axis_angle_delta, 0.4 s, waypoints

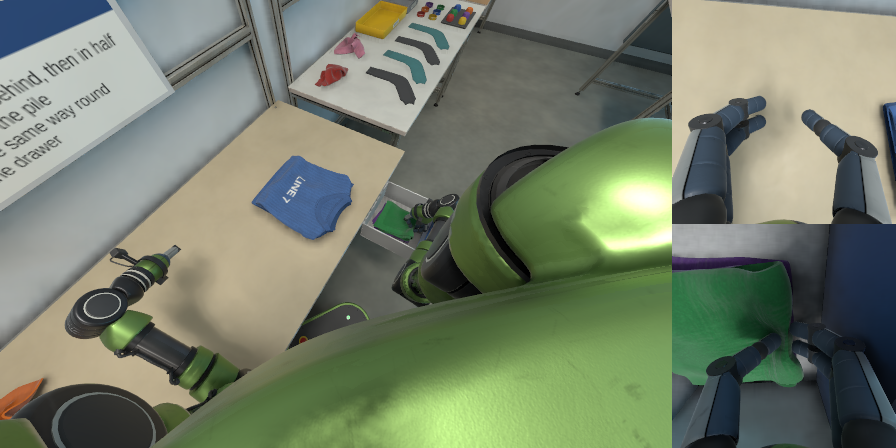R 339 -534 699, 0 0 -100, -82 -57 0, 9, tips 0 -12 144, 12 14 146, -12 15 146. L 484 334 975, 59 16 -79, 40 -91 11, 39, tips 0 28 145, 12 -28 147, -12 -28 146. Base. Head -26 63. Camera 89 -28 1600, 41 -20 -89, -43 -90 0

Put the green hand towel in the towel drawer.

right position: 0.2 0.1 0.2; rotation: -0.38 0.62 -0.68 0.1; gripper: 2.8; thumb: 0.0 -1.2 0.2; index: 0.0 0.7 0.1; middle: 0.0 0.8 0.1
left position: 0.0 0.0 0.0; gripper: 3.9; thumb: 0.0 0.0 0.0; index: 0.0 0.0 0.0; middle: 0.0 0.0 0.0
base: 0.0 0.0 0.0
head: 0.1 0.0
